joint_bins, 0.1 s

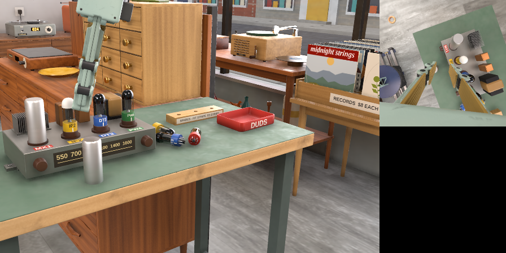R joints 8 43 90 19 45 -84, 900 -47 177, 9 22 -97, 89 -46 -3, 46. Torso joints 145. Camera 88 278 393, 76 -56 -31, -59 -81 2

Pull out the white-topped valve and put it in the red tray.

132 133 119 142 138 108 67 128
